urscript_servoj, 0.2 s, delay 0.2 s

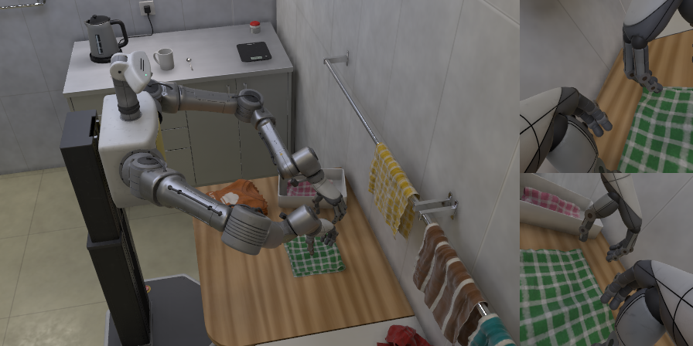R joints 81 72 -116 114 33 -20 64, 609 -264 101, -2 -2 -100, 81 58 -3, 55, tips 13 15 134, 25 86 135, 6 86 135, -11 86 131. L joints 74 21 -83 84 50 -50 49, 678 -129 101, -3 2 -100, -74 68 3, 55, tips 13 -15 134, 25 -86 136, 7 -86 135, -12 -87 131. Torso joints 764. Base. Camera 240 -1406 1400, 12 76 -63, 98 -18 -3
servoj([1.4081, 1.2521, -2.0195, 1.9951, 0.5796, -0.3566, 1.1247]) # right
rq_move(120) # right
set_thumb([0.013, 0.015, 0.134]) # right
set_index([0.025, 0.086, 0.135]) # right
set_middle([0.006, 0.086, 0.135]) # right
set_ring([-0.011, 0.086, 0.131]) # right
servoj([1.2873, 0.3607, -1.4546, 1.4730, 0.8730, -0.8800, 0.8526]) # left
rq_move(120) # left
set_thumb([0.013, -0.015, 0.134]) # left
set_index([0.025, -0.086, 0.136]) # left
set_middle([0.007, -0.086, 0.135]) # left
set_ring([-0.012, -0.087, 0.131]) # left
set_torso([0.764])
set_base([0.000, 0.000, 0.0000])

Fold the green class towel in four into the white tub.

servoj([1.3846, 1.2861, -2.0135, 2.0320, 0.5226, -0.2944, 1.0695]) # right
set_thumb([0.013, 0.014, 0.134]) # right
servoj([1.3073, 0.3676, -1.4781, 1.4734, 0.9225, -0.7920, 0.7407]) # left
set_index([0.025, -0.086, 0.135]) # left
set_middle([0.007, -0.087, 0.135]) # left
set_ring([-0.012, -0.086, 0.131]) # left
set_torso([0.763])
set_base([0.000, 0.000, 0.0001])
